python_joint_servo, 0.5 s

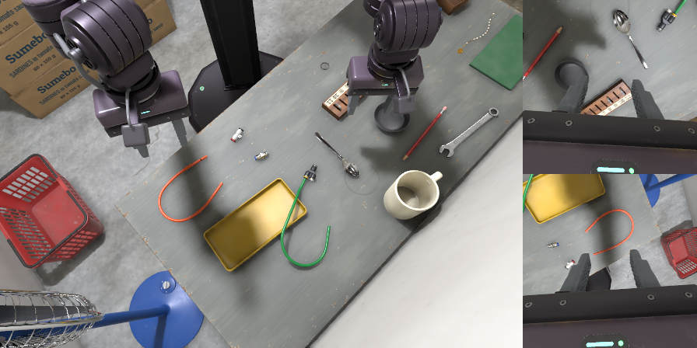R joints 23 -5 -12 83 -34 -101 33, 560 -92 251, 14 -8 -99, 22 -97 11, 52. L joints 6 0 10 88 -11 -92 -7, 487 274 143, 3 -1 -100, -12 -99 1, 57. Torso joints 945. Camera 801 74 730, -33 -3 -94, 11 99 -7
right.servo_j([0.407, -0.092, -0.208, 1.443, -0.599, -1.767, 0.581])
right.gripper.move(0.052)
left.servo_j([0.106, -0.007, 0.178, 1.535, -0.185, -1.611, -0.114])
left.gripper.move(0.057)
torso.move(0.945)

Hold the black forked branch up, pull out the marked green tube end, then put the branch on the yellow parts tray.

right.servo_j([0.366, 0.072, -0.512, 1.576, -0.672, -1.634, 0.626])
right.gripper.move(0.026)
left.servo_j([0.137, -0.011, 0.104, 1.464, -0.226, -1.537, -0.154])
left.gripper.move(0.032)
